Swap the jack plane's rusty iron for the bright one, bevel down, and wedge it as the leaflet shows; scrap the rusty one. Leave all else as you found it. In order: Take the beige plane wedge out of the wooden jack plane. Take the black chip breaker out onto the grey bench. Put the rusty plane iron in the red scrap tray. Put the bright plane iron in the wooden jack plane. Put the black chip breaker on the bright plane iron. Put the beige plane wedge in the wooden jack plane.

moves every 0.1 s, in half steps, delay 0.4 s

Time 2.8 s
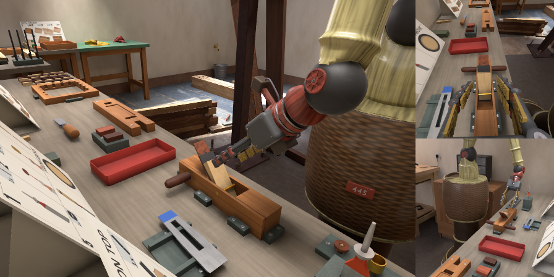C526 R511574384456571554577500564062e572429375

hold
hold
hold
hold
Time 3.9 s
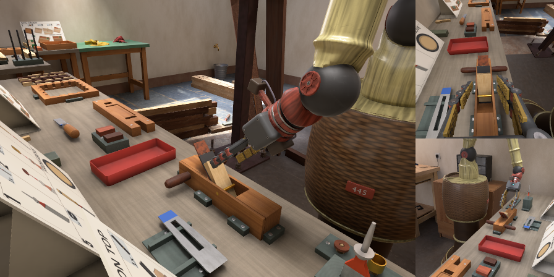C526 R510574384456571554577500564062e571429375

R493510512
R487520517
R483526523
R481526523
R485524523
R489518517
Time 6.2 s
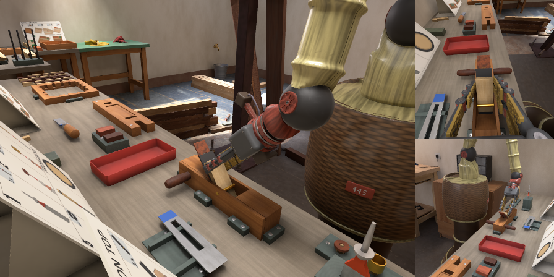C526 R505582390455571554577501564043e565436376

R480452527
R478442529500500498500
R480428539494500494500
R481418549489502489500
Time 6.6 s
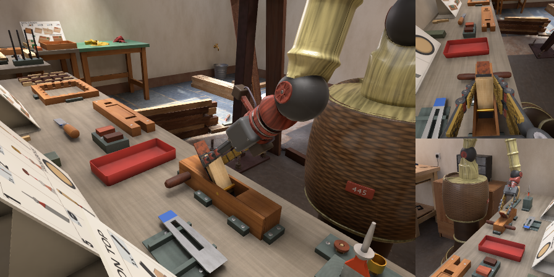C526 R502577395455571554577501564043e566432380

R482410557481502485500
R484408563477502481500
R484406565473500478500
R484408565473500476500
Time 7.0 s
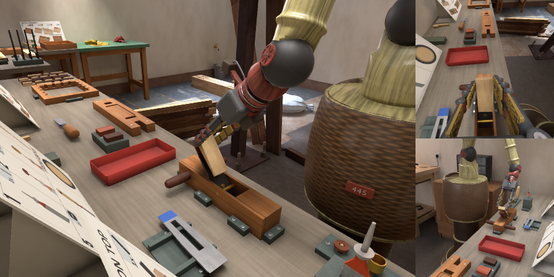C526 R498565401458575551577500564043e570421391

R482408565473502476500
R484418567473502476500
R484456567473500476500
R486502565473500478500
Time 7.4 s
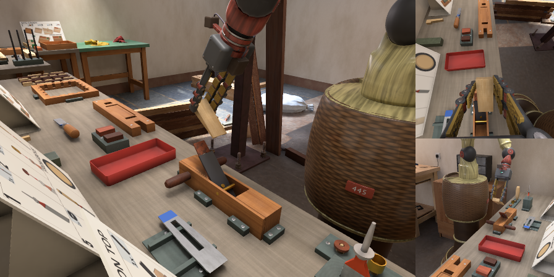C526 R495546414470588536577501564043e580405407

R491556550479500481500
R494590534487500487500
R499610524493500492500
R501610520492500496500
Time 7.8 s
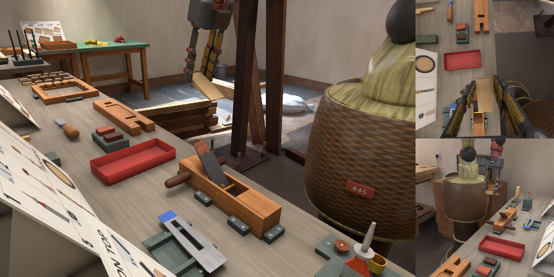C526 R491537428485597518577500563043e579400416

R501608520490500495500
R501608522490500495500
R499610522490500493500
R499610520492500494500
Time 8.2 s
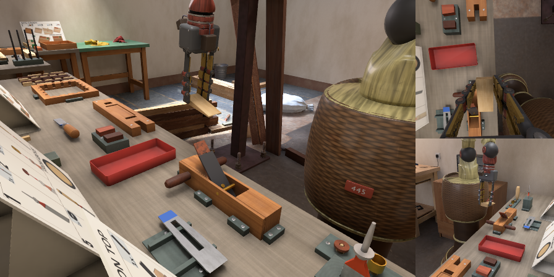C526 R489560434493599509577500563043e562409422

R499604516492500496500
R501594514494500498500
R503576508
R504556504500500500500
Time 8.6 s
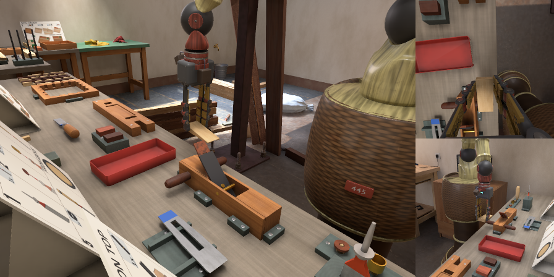C526 R488580438498600503577499563043e545423428

R502536500
R504524498
R502512500
R502504500
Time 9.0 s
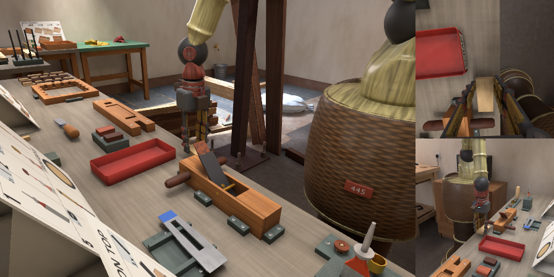C526 R488597440500600500577500563043e535435432

hold
hold
R502498500
hold
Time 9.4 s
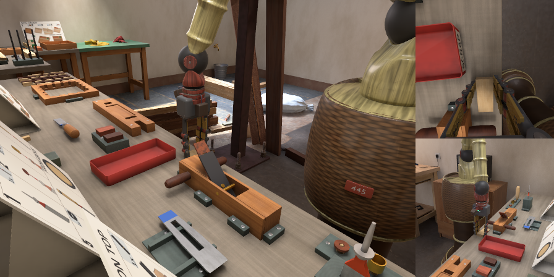C526 R488600440500600500577500563043e534437432

hold
R502498500
R504496500
hold
hold
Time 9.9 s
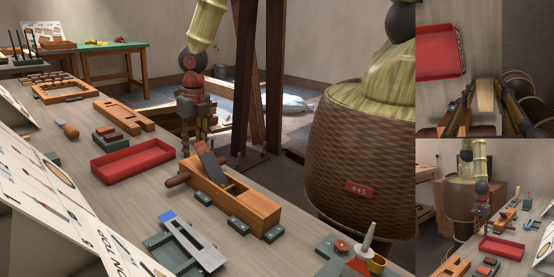C526 R488600440500600500577500563043e534437432

R502496500
R502496500500500500519
hold
hold
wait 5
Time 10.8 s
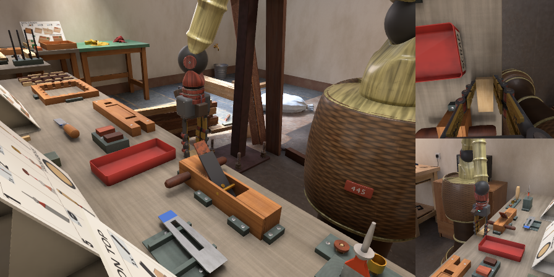C526 R488600440500600500577500563044e534437432

R502494500
R502480500
R504462496
R509438483506500506500
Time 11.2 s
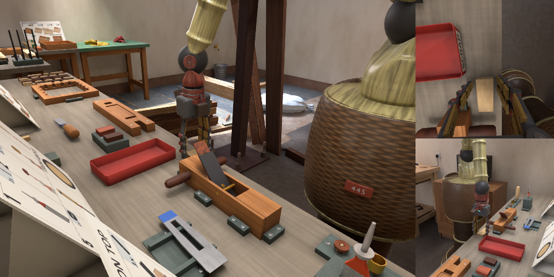C526 R488600440500600500577500563062e534437432

R516422465511500511500
R521412449515500513500
R522410441519500515500
R522410439521500515500
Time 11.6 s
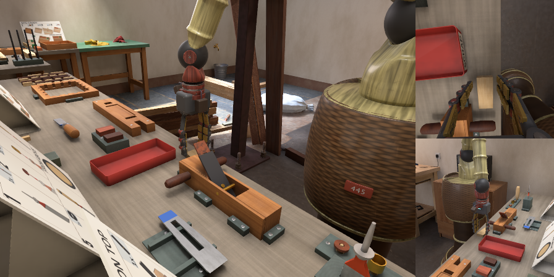C526 R488593439499600502577500563062e538432430

R524414437521500515500
R524418435521500517500
R528432430523500519500
R531458422527502522500
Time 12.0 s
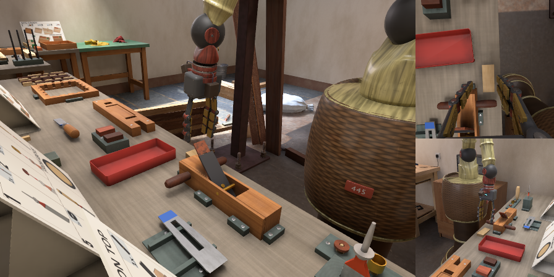C526 R493576428488598514577500564062e554418418

R533488416529502522500
R531522414529500522500
R529542416527500524500
R531556420527500524500
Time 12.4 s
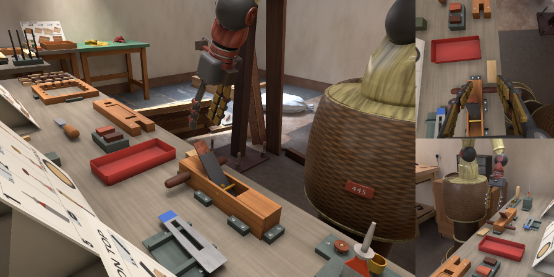C526 R498563413475592530577500563062e571412406

R528556430523500521500
R512556461517500515500
R494550496507500508500
R485540519
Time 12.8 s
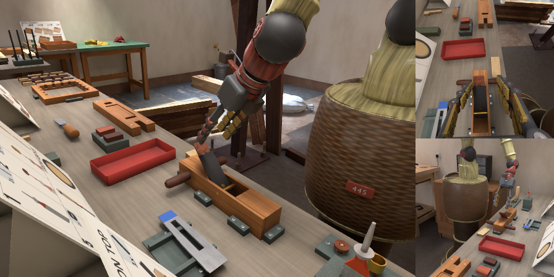C526 R504570396461579548578500563062e573424389

R487526523
R491512515
R498504508500498500500
hold
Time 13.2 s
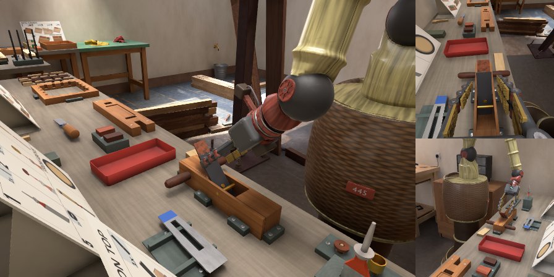C526 R504580392456571555578500563062e568436380

hold
hold
hold
R502498500500500500471
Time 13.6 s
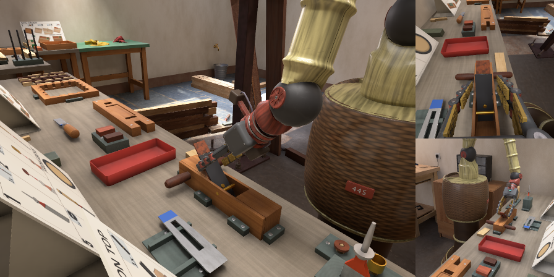C526 R502582394456571554577500564062e566437380

hold
hold
hold
hold
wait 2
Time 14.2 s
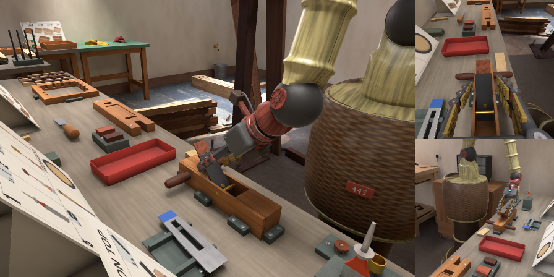C526 R502583394456571554577500564057e566437380

hold
R502494504
R498488508
R493478514
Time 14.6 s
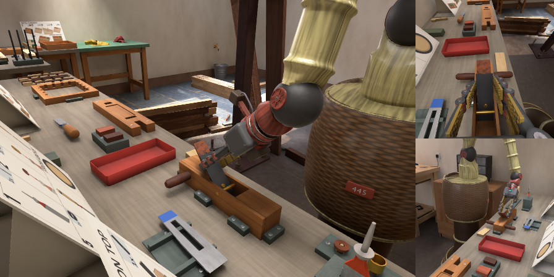C526 R502582393455571554577500564043e566437380

R487468521
R482460525
R480452529
R478444529
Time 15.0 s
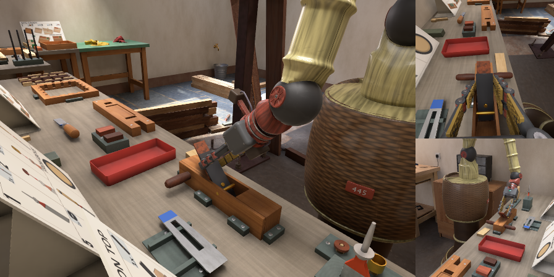C526 R501581394456571554577500564043e567436381

R474434528498500500500
R468426524496500498500
R453416507489502491500
R440416490481502483500
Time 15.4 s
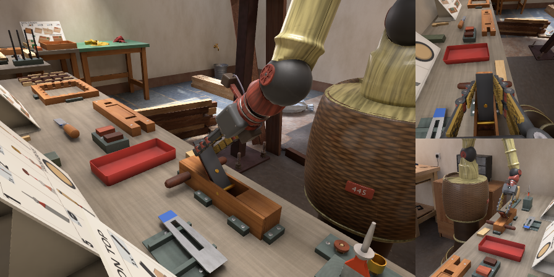C526 R497572400456572554577500564043e568430387

R427430479475502478500
R423460479473500478500
R423506479471500478500
R427548479471500480500
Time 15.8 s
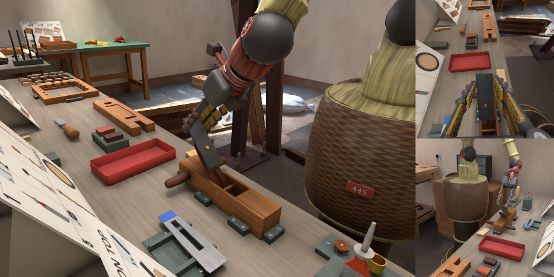C526 R489557402461578548577500563043e571419395

R433578482473500480500
R435586482475500482500
R439588482475500482500
R441586482475500482500
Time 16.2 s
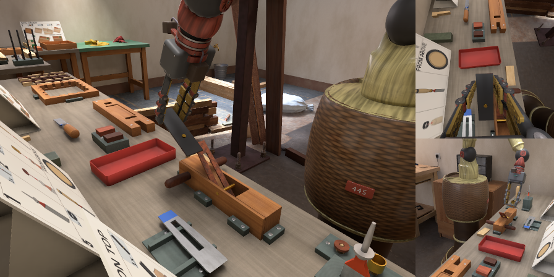C526 R471559397476592530578499563043e559418398

R441586482475498482500
R441586482475500484500
R449584483479500487500
R459578485483500489500
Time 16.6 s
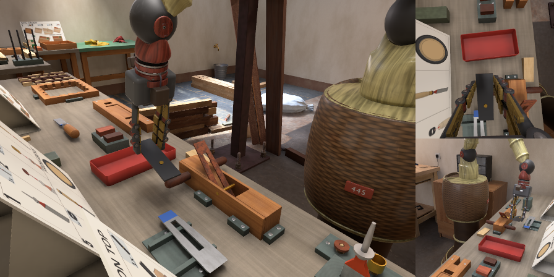C526 R460575394488598517578499563043e539432399

R479566491488500493500
R494550498
R506534500
R506520498
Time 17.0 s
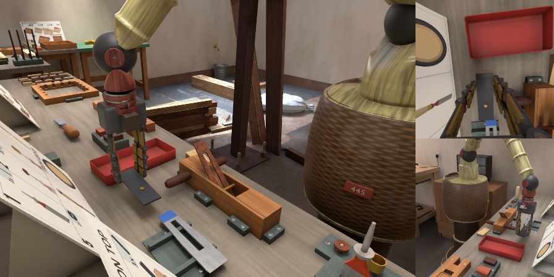C526 R448593391499600503578499563043e524451402

R504508498
hold
hold
hold
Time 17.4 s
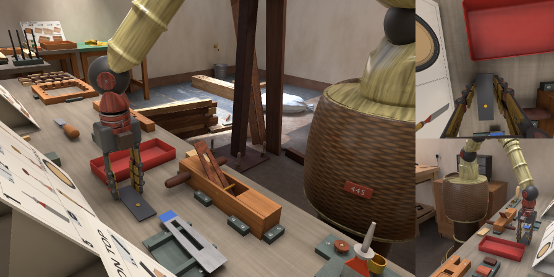C526 R447601390500600500578500563043e521457402

R502496500500500500500
hold
hold
hold
hold
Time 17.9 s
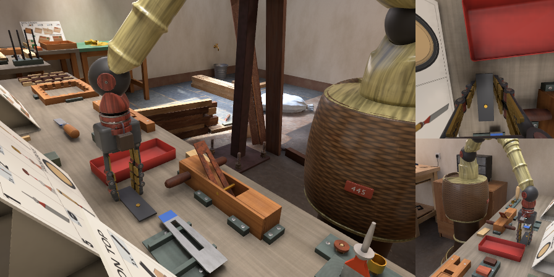C526 R447601390500600499578500563043e520458402

R504494500
R502494500
hold
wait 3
R504496500500500500519
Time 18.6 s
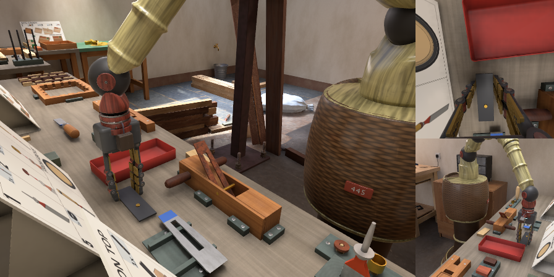C526 R447601390500600500578500563043e521458402

hold
hold
hold
hold
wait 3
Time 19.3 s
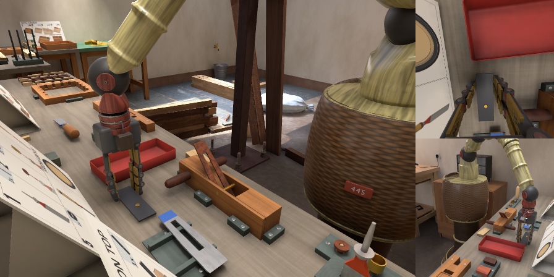C526 R447601390500600500578500563048e521458402

R502490500
R504476500
R512456499504500502500
R528432500508500506500
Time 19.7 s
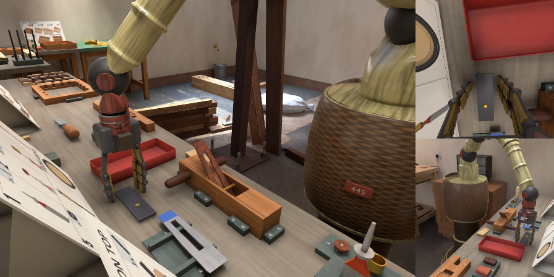C526 R447601390501600500578500563062e520458402

R546414499513498511500
R560406500517498515500
R568408498521498515500
R570410498521498515500
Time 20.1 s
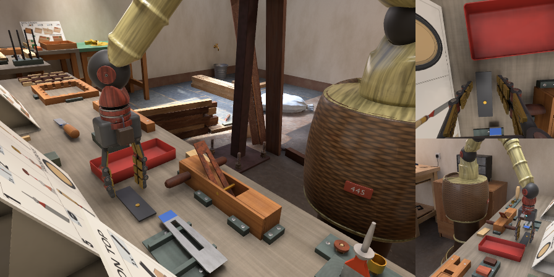C526 R449594390499600502578500563062e524451402

R572412499523498515500
R576418499525498516500
R582432499527498518500
R592460500529498520500
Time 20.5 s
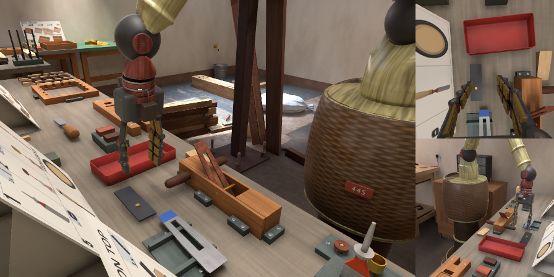C526 R462576390487598514577501564062e541432398

R600490500531498522500
R600522498531498522500
R596542498531498522500
R594552498529498522500
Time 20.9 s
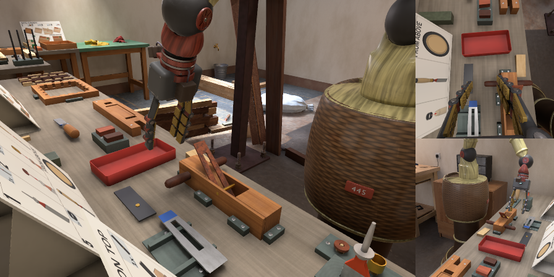C526 R478563390474592531576499565062e559420394

R580554503525498520500
R547554517517500513500
R512548527510500507500
R492538528
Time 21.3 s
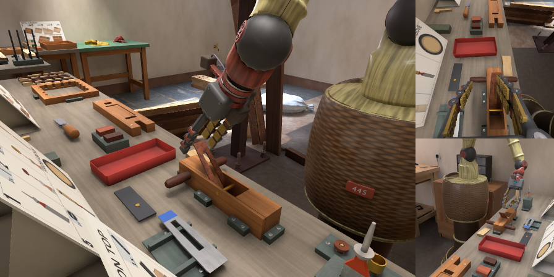C526 R498570389460578548575497566062e568426385

R489524521
R493512514
hold
hold
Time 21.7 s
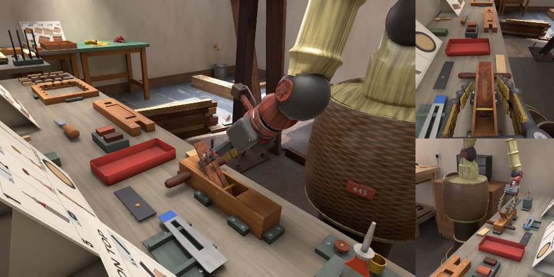C526 R503580393455571555575496566062e566435379

hold
hold
R500498502500500500467
hold
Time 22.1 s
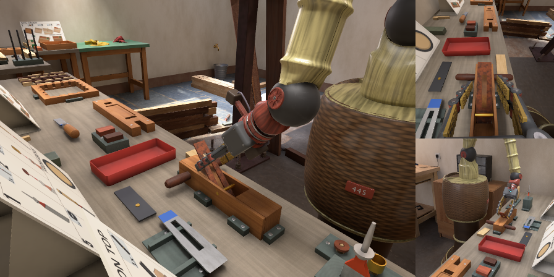C526 R501582394455571554575496566062e564436380

hold
hold
hold
hold
hold
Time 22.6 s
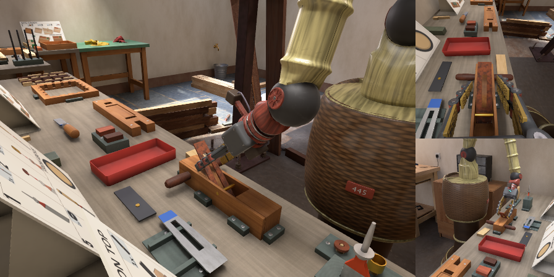C526 R501582395455571554575496566062e564437380

hold
hold
hold
R502494504
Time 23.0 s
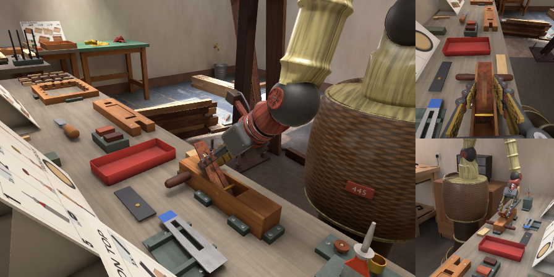C526 R501582394455571554575496566040e564437380

R498486508
R491476513
R487468519
R485460523
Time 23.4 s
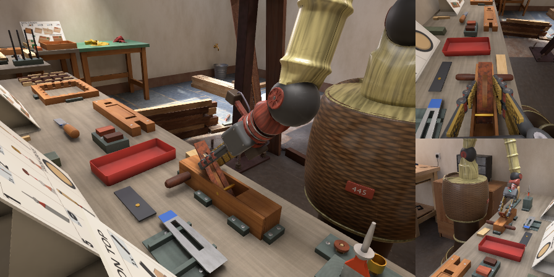C526 R501582394455571554575496566039e564436380

R480454527
R478446531
R474438532
R474440532496506502500
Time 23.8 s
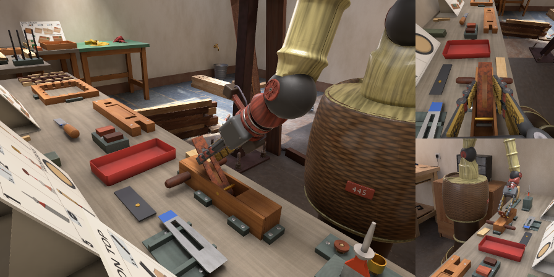C526 R499577398455571554575496566039e565432384

R474460528490518501500
R475480522484530501500
R477496517482534501500
R477498515480534503500
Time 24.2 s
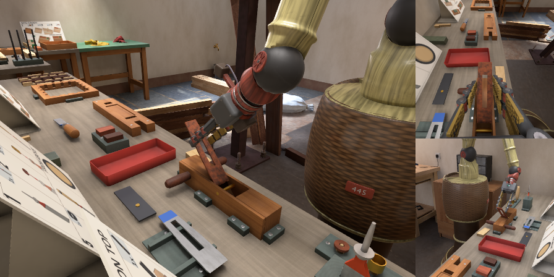C526 R494567403455571554575496566039e568425391

R481498517480534503500
R481496519480534503500
R481496517480534503500
R479498517480532503500
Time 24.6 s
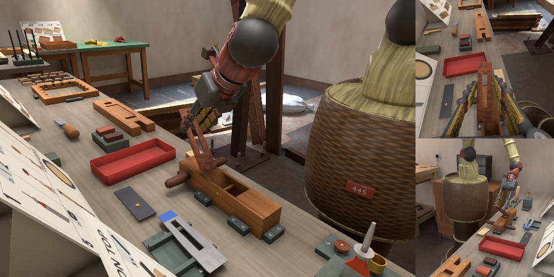C526 R488565408467578553588505547039e564424394

R479498515480532501500
R479498515480534501500
R481498515480534501500
R479496517480534503500
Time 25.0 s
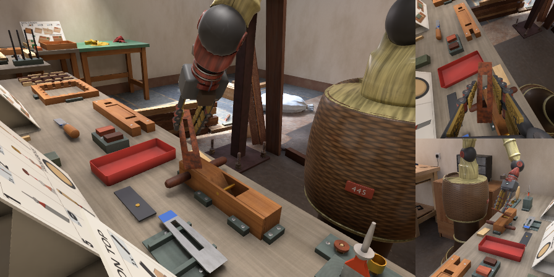C526 R484565411477584549596511527039e559423398

R481496517478534503500
R479496517478534503500
R479500517480534503500
R475502518480534503500
